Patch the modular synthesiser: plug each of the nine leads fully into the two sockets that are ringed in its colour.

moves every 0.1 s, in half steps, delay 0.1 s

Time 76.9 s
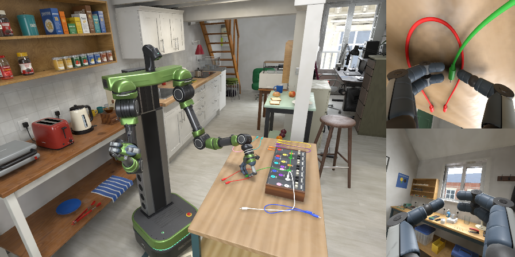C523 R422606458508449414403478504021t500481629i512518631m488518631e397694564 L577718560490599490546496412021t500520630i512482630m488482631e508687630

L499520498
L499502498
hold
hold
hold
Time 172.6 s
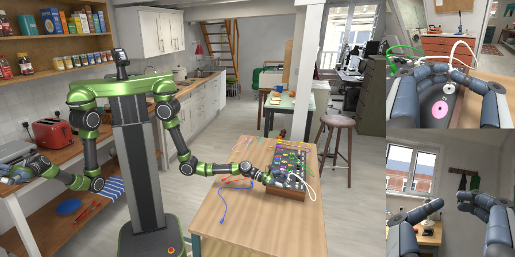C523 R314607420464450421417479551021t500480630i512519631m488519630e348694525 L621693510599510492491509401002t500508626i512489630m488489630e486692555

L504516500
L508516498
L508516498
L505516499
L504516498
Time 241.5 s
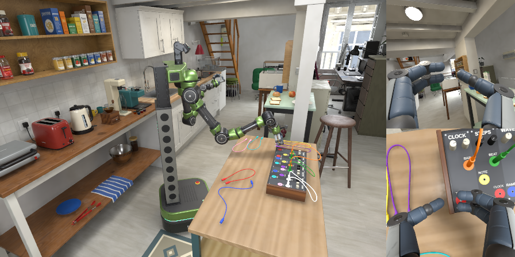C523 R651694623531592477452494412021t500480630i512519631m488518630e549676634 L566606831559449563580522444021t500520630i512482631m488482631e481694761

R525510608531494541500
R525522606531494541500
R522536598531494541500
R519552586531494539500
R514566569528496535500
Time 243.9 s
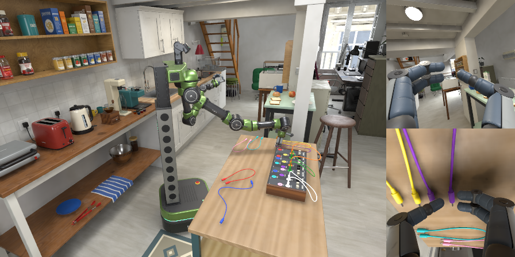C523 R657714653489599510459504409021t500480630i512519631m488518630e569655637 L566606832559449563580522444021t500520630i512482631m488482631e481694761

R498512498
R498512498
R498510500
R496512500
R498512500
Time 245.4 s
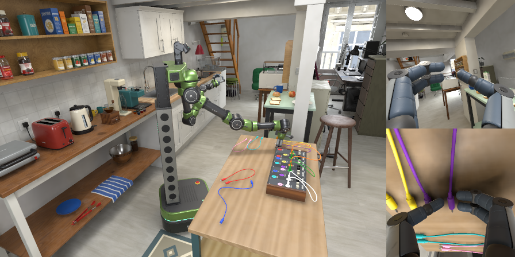C523 R657718653489599510459504409021t500480630i512518630m488518630e570655637 L566606832559449563580522444021t500520630i512482631m488482631e481694761

R496504500
hold
Ri500502501
Ri500502502
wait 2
Rt500505500i500496501m500495500
hold
Rt500505500i500496501m500495500
R498504500500498500500t500505500i500496501m500495500
Rt500505500i500496501m500495500
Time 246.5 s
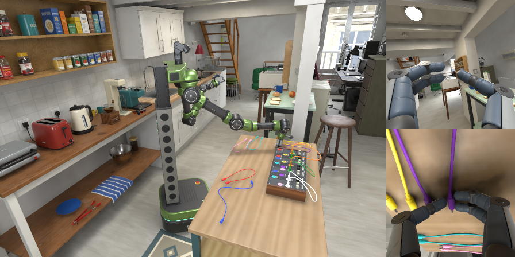C523 R657718653489599509459504409009t500486630i512513630m488513631e570655637 L566606832559449563580522444021t500520630i512482631m488482631e481694761

Rt500505500i500496501m500495500
Rt500501499i500500501m500499499
R496504500t500509493i500494496m500493495
Rt500517486i500487492m500487491
Rt500522481i500483489m500482488
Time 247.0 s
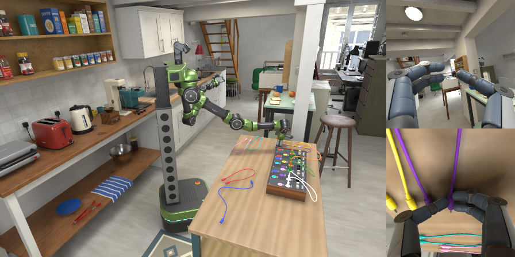C523 R657718653489599509460504408003t500491627i512511629m488511630e570654637 L566607832559449563580522444021t500520630i512482631m488482631e481694761

R496498500t500520484
R496490500t500518487
R496480500
R498468500
R498460498
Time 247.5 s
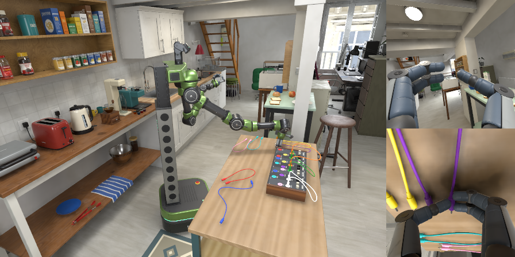C523 R657716653489599509460504408002t500492626i512511630m488511630e569655638 L566607832559449563580522444021t500520630i512482631m488482631e481694761

R498456498
R498458498
R498462500
R498472500
hold
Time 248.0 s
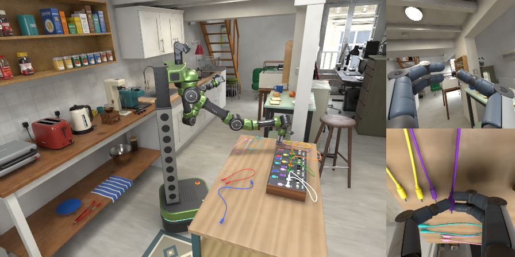C523 R657709653489599509460504408002t500492626i512511630m488511630e569655637 L566606832559449563580522444021t500520630i512482631m488482631e481694761

hold
hold
hold
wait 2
R486472504498502498500
R475448509495504495500
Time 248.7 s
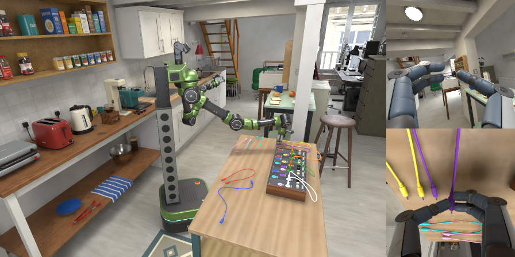C523 R657707653489599509460504408002t500492626i512511630m488511630e569656638 L566606832559449563580522444021t500520630i512482631m488482631e481694761

R462422515486506484500
R454406518478510472500
R444388521469514461500
R435370526462518454500
R427358527457522447500
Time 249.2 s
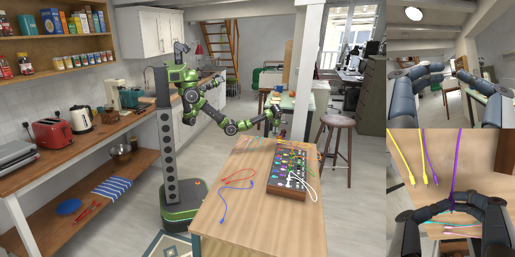C523 R648688656509599494454498411002t500493625i512511630m488511630e557670643 L566606831558449563580522444021t500520630i512482631m488482631e481694761

R423350530455524443500
R419348528453524441500
R417348526451526444500
R414348523449530448500
R410350519448534454500
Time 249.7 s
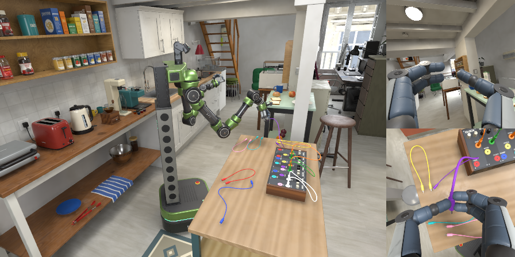C523 R633658661541581459437493422002t500493626i512511630m488511630e546677656 L566607832558449563580522444021t500520630i512482631m488482631e481694761

R407352515449538458500
R403354512447542462500
R398358504447544466500
R394362493450546468500
R393376467454546473500
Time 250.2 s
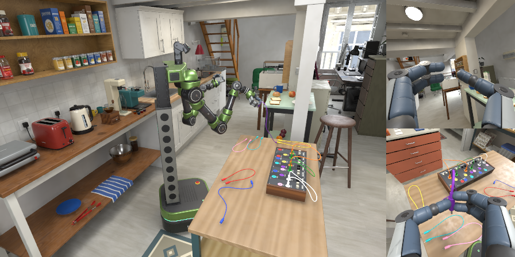C523 R614629662542549424416489446002t500492626i512511630m488511630e541675673 L566607832558449563580522444021t500520630i512482631m488482631e481694761

R397394436461546479500
R411430396470544486500
R429466364481542490500
R451504343489540495500
R468528335494538499500
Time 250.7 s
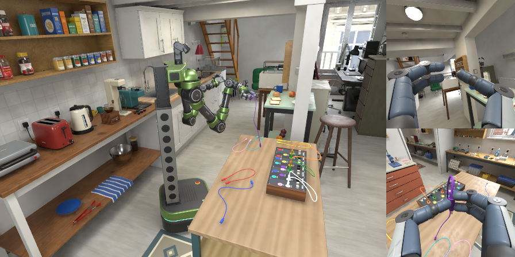C523 R597615642521529407404491475002t500493626i512511630m488511630e540677672 L566607832559449563580522444021t500520630i512482631m488482631e481694761

R482544333496534500500
R490550334498528500500
R494554334
R498556335498504500500
R504560334498492500500
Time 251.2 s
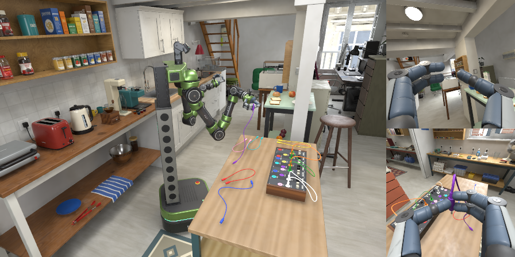C523 R594625608505528404401490493002t500493626i512511630m488511630e535684652 L566607832559449563580522444021t500520630i512482631m488482631e481694761

R508562336498482498500
R517564339498476498500
R521568342498472498500
R530574347496466499500
R537578356496460497500
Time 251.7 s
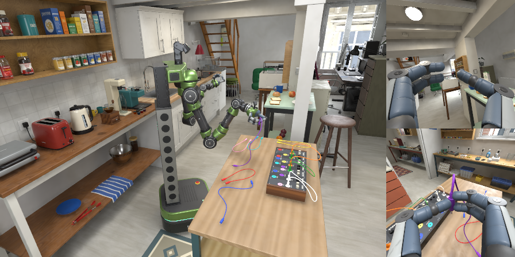C523 R598639575519526405403490478002t500493626i512511630m488511630e520691636 L566606832559449563580522444021t500520630i512482631m488482631e481694761

R541576376495450495500
R542570396495444493500
R538562415495440493500
R538558429493438491500
R541558437493434491500
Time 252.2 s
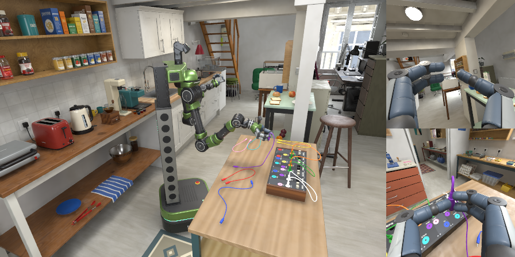C523 R608653554553522418417491445002t500493626i512511630m488511630e509693631 L566606831559449563580522444021t500520630i512482631m488482631e481694761

R545562440495430489500
R549564440495426489500
R549568440495422489500
R547572442493422489500
R542574447492424487500
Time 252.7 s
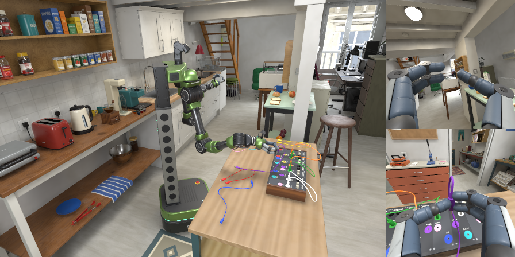C523 R619668543587515453454492412002t500493626i512511630m488511630e513689617 L566606831559449563580522444021t500520630i512482631m488482631e481694761

R529572460493432489500
R515570472495442491500
R502572486497456494500
R497578494500472496500
R496576500500484498500
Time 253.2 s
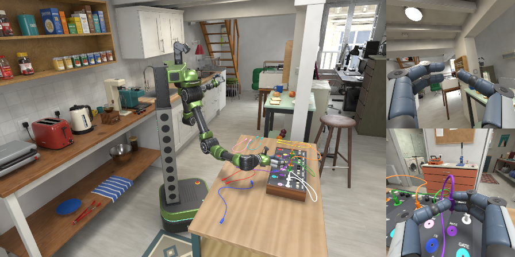C523 R623683537599508489490491401002t500493626i512511630m488511630e520679599 L566606831559449563580522444021t500520630i512482631m488482631e481694761

R498568502
R498544502
hold
hold
hold
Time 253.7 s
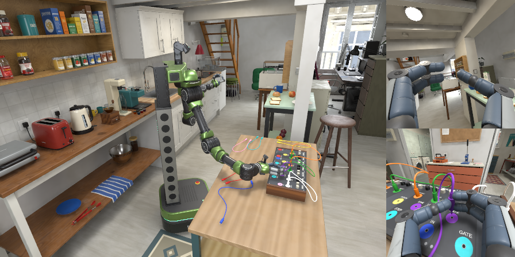C523 R623692537599508492493490401002t500493626i512511630m488511630e521678597 L566606831559449563580522444021t500520630i512482631m488482631e481694761

hold
hold
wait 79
R496500500500500498500
R494504501500500496500
R492508499499500494500
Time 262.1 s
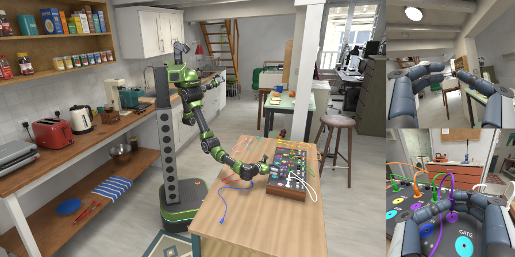C523 R623692537599507492493491401002t500493626i512511630m488511630e521678597 L566606831559449563580522444021t500520630i512482631m488482631e481694761

R494508501
R498508500
R502506502
R504506501
R502508502
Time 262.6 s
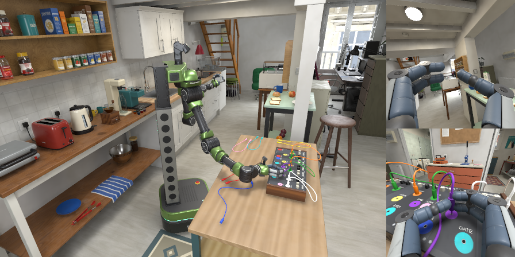C523 R623694537600505492493490401002t500493626i512511630m488511630e521678597 L566606831559449563580522444021t500520630i512482631m488482631e481694761

R500510500
hold
hold
hold
hold
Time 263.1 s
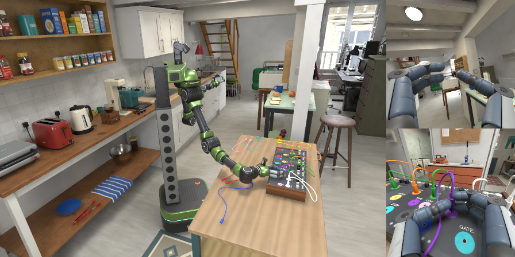C523 R623695537600505492493490401002t500493626i512511630m488511630e521677596 L566606831559449563580522444021t500520630i512482631m488482631e481694761

R498506500
R496510500
R496514500
R496518500
R496518500
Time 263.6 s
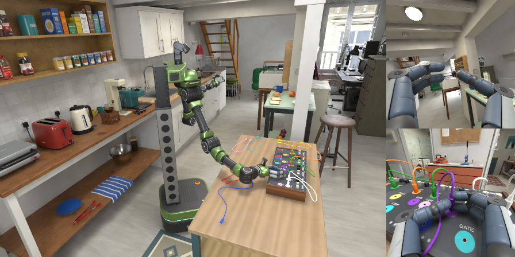C523 R623696537600505492493490401002t500492626i512511630m488511630e521677596 L566606832559449563580522444021t500520630i512482631m488482631e481694761

R494522503
R494526501
R496528500
R496532500
R498536500
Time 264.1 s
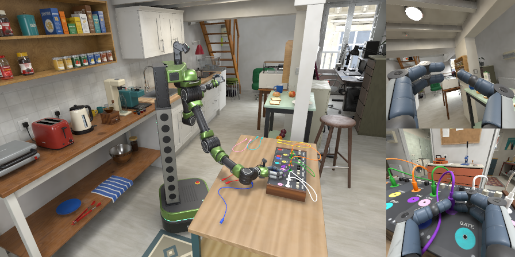C523 R623698537600504492493490401002t500492626i512511630m488511631e522677596 L566607832558449563580522444021t500520630i512482631m488482631e481694761

R496534502
R496538502
R496540502
R502504496500500500500
hold
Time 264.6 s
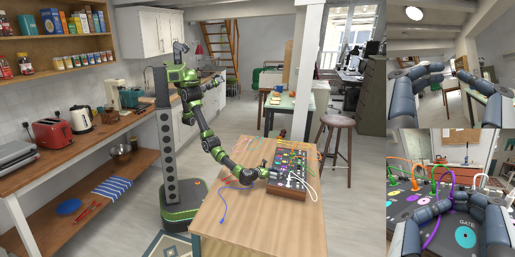C523 R623698537600503492493489401002t500493626i512512631m488511631e522676595 L565607832558449563580522444021t500520630i512482631m488482631e481694761

hold
hold
hold
hold
hold
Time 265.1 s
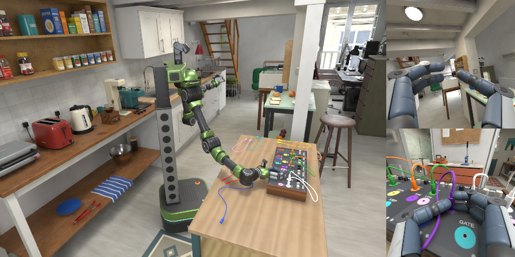C523 R623698537600504492493489401002t500492626i512512631m488511631e522677595 L566607832559449563580522444021t500520630i512482631m488482631e481694761

R498500500
hold
hold
hold
R498498500
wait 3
Ri500482488
Rt500512491i500487492m500487492
Rt500499499i500498497m500498497
Rt500489503i500506500m500506500
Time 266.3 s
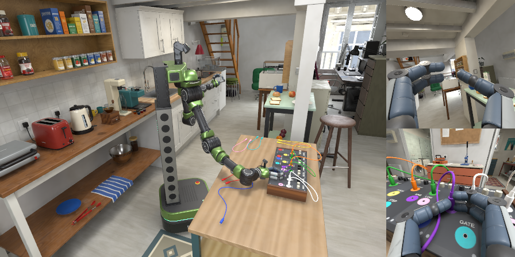C523 R623698537600504492493489401002t500492626i512511631m488511631e522677595 L566606831559449563580522444021t500520630i512482631m488482631e481694761

Rt500488504i500508500m500508500
Rt500488504i500508501m500508501
Rt500495501i500503500m500504500
Rt500499500m500501500
Rt500501500
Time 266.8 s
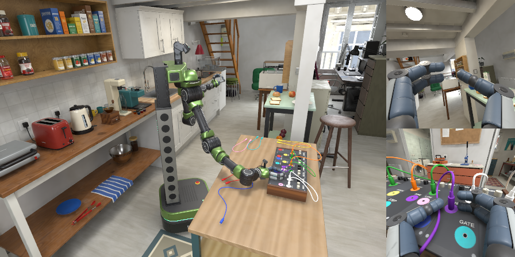C523 R623698537600504492493489401022t500480630i512519630m488519630e522677595 L566606831559449563580522444021t500520630i512482631m488482631e481694761

hold
Rt500501500
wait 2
R474498503
R448494504
R426476507
R420448508
R436416506
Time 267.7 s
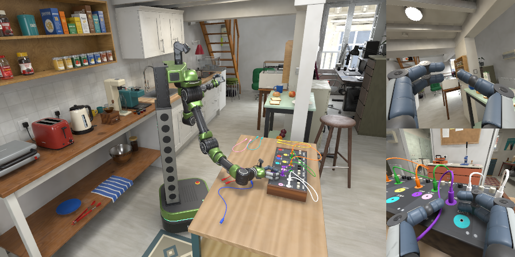C523 R614695537600504492493489401021t500480630i512519630m488519630e516681600 L566606831559449563580522444021t500520630i512482631m488482631e481694761

R458394505
R480388502
R490396503
R494428503
R496460502
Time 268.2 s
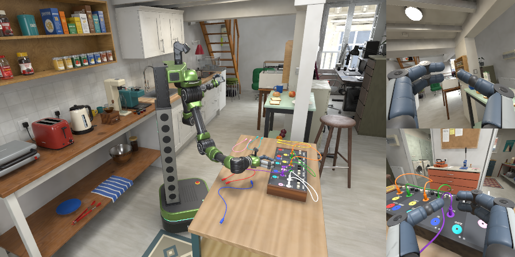C523 R609676538600504492493489401021t500480630i512519630m488519630e514683601 L566606831559449563580522444021t500520630i512482631m488482631e481694761

hold
R498494500
hold
hold
B499497497
B498487489
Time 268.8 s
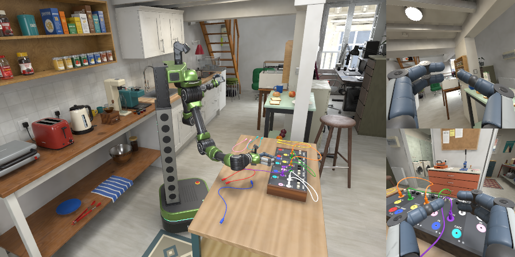C523 R609674537600504492493489401021t500480630i512519630m488519630e513682600 L566607831559449563580522444021t500520630i512482631m488482631e482694761

B496474478
B493461467
B490450458
B488442452
B487440449
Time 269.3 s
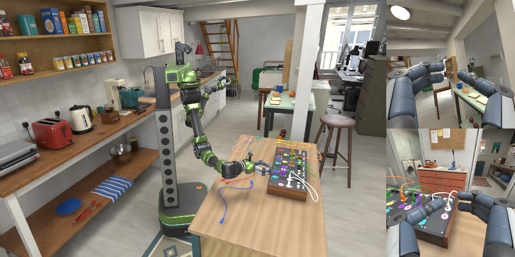C523 R588673500598504480480489403021t500480630i512519630m488519630e500682573 L583607797566450555572522434021t500520630i512482631m488482631e488694736

B487442450
B489448454
B492457461
B493466468
B496479481
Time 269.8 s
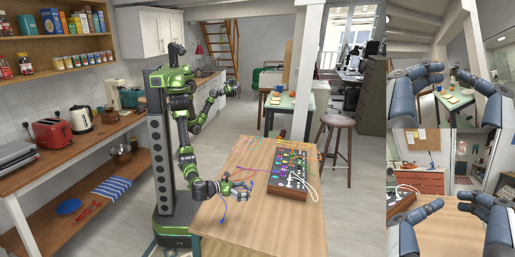C523 R553671458594503465465488407021t500480630i512519630m488519630e480682542 L593607753574449545561521424021t500520630i512482631m488482631e493694706

R508518483503500501500
hold
hold
hold
hold
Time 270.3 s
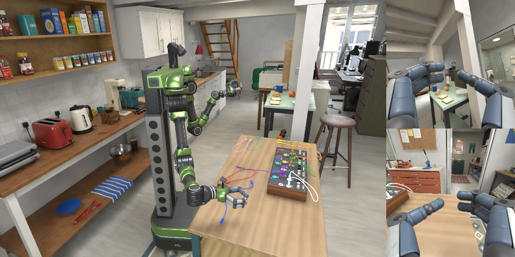C523 R552672455593504464464489407021t500480630i512519630m488519630e478681539 L596607749574450544560522423021t500520630i512482631m488482631e494694703

hold
hold
hold
hold
hold
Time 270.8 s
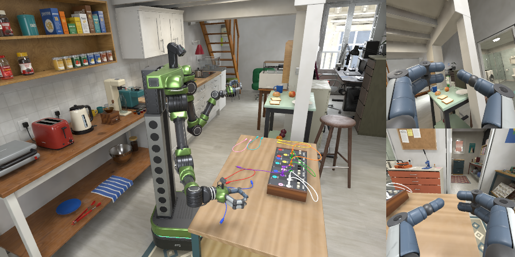C523 R551673453593504464464489407021t500480630i512519630m488519630e478681539 L595606747574449544560522423021t500520630i512482631m488482631e493694703

hold
hold
hold
R502508523506502508500 L497500497
R506514552512502517500
